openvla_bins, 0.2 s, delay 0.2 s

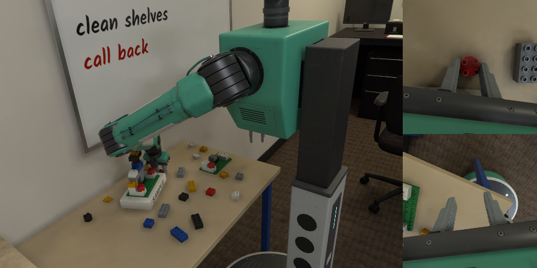R 274 29 1544, 6 91 42, 100 -5 -5, 44. L -192 178 1500, 15 71 69, 96 6 -27, 31. Base. Camera 817, -6 -90 -43

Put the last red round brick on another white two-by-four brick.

128 128 128 128 128 128 101 157 111 130 129 142 135 0 128 128 128
